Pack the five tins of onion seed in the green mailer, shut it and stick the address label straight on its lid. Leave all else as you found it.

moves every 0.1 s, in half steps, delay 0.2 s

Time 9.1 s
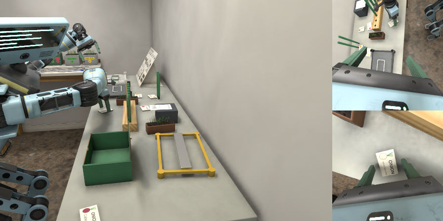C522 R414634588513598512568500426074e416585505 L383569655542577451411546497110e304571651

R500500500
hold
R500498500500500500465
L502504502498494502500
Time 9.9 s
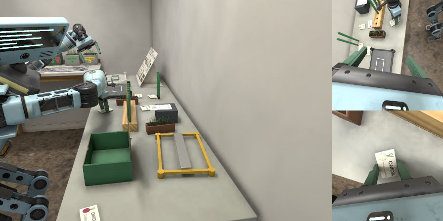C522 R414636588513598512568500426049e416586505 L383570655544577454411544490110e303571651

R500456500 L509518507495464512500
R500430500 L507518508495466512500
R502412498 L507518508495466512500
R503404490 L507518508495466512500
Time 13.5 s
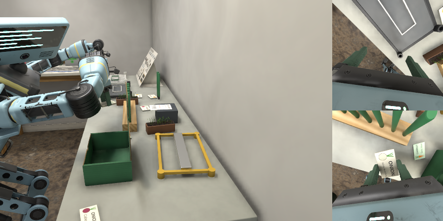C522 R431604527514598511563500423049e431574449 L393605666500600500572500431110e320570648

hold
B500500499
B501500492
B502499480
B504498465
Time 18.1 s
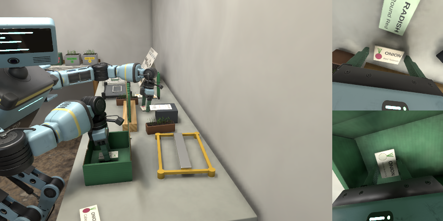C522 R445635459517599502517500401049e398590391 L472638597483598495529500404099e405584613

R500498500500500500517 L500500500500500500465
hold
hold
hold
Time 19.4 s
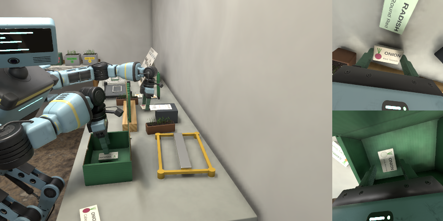C522 R445623459517598503517500401066e398586391 L472634597483598495529500404073e405583613

R492426469502524504500 L499394486500510500500
R486452451502532504500e476464472 L500398476500520500500
R487470435502536504500 L503412466502528498500
R488480429502536506500e463478457 L503430458504534496500e508458471
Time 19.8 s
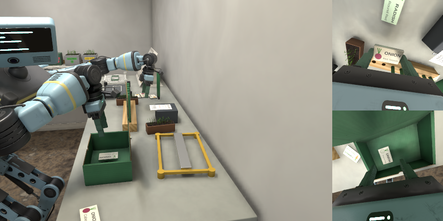C522 R443605454516599502504501400066e397576391 L472614596483598496524500403073e406575611

R490488425502536506500 L505440456506536494500
R490492421502536504500 L504444454504538496500
R490496419500536506500 L502448454504538496500
R492498418500536506500e459490463 L498450454504538496500
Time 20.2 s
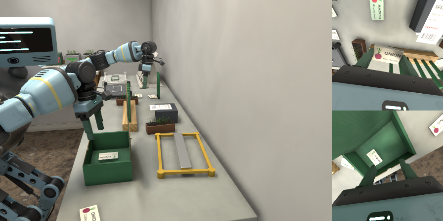C522 R441601438513599500477503403066e389571382 L473598587487599502499502400073e408566604

R492496418502536504500e453486461 L494454454504536496500
R492496418502536504500e457494465 L490460453504536498500e496468478
R492498418502536504500e464502471 L484466451504536498500e495466484
R494498420500536504500 L480468449504538498500e491472491
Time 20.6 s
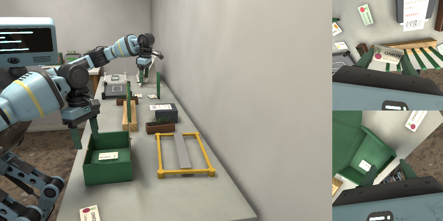C522 R438600421509600499451503413066e380570373 L472588576491599508471505404073e409560598

R496502424500536506500 L472476452504538498500e496482496
R500504428502536506500 L468482452504536500500e490484501
R507510435502534504500 L464488451504536500500
R514516443500534504500 L460492449504538500500
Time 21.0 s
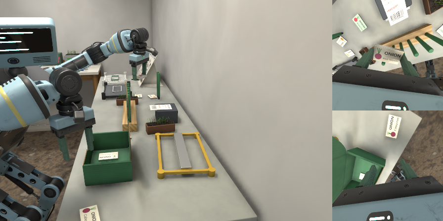C522 R437600404505600499429502429066e373571368 L467582566496599514445509417073e408554596

R523524454500534504500 L456492449504538500500
R529528466500532504500 L456494451504536500500
R529526480500524502500 L456496451504536500500
R521520490500516502500 L456496449504536502500
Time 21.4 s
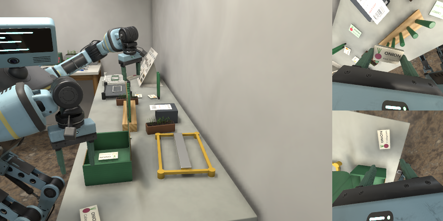C522 R441604392501600499413501450066e371573366 L458580555501598518424513436073e406552597

R512510495500508500500 L456494449504536502500
L456494451504536502500
L458496453502536502500
R500500502500500500500 L462498451502536500500
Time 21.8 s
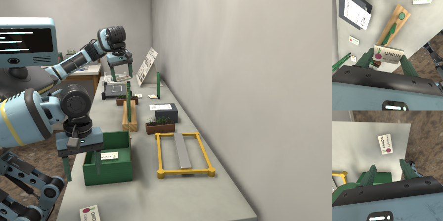C522 R445608390500600500409500459066e374574368 L448579544506598520410514460073e406550595

L468504448504536500500
R500500500 L474508448504536502500e508492471
L482510445502536502500e508492469
L488512445502536502500
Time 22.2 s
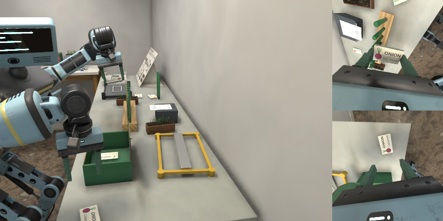C522 R445608390500600500409500460066e374574368 L440579533512597521402515487073e407549591

L494516442502536502500
L498520442502536502500
L502524442502536502500
L503524440502538502500
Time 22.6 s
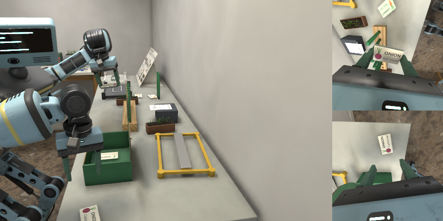C522 R445607390500600500409500459066e374574368 L438582521516597519402513514073e410548584

L505526439502538502500
L505524439502536502500
L503524440502536502500
L503526440502536502500
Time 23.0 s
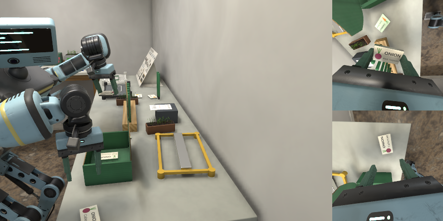C522 R445607390500600500409500459066e374574368 L439588507519597516410511542073e414551574

L505526439502536502500
L505526439502536502500e505508456
L503526440502536502500
L503526440502538502500
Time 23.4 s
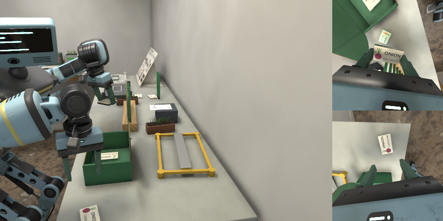C522 R445607390500600500409500459066e374574368 L440593494521597512424508565073e416554563

L503528440502538504500
L503528440502536504500
L503528440502536504500
L503528440502536504500
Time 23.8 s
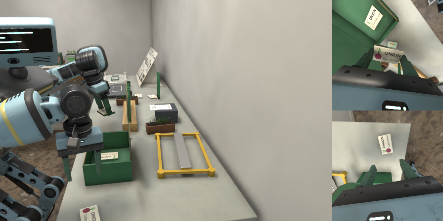C522 R445608390500600500409500459066e374574368 L440599481521597508445505584073e417557553

L502526442500536504500
L502526446500534504500
L501522460502526504500
L498518474502516506500
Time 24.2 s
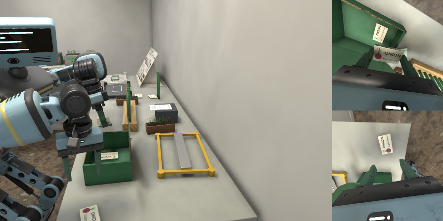C522 R445608390500600500409500459066e374574368 L441605468520598504470502595073e417562542

L499508488500508504500
L500502496
hold
hold
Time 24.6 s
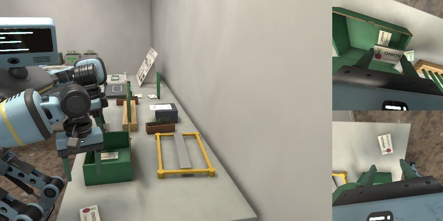C522 R445608390500600500409500459066e374574368 L441608463517599503481500598073e416565536

B503499498
B511495493
B518491488
B518492488
hold
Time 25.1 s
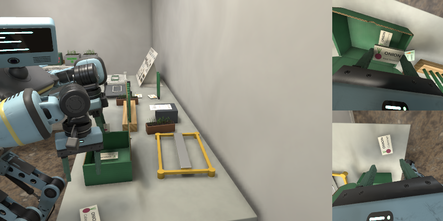C522 R445607388500600500408500460066e375574367 L441608461517598503481501598073e418565534

hold
hold
hold
hold
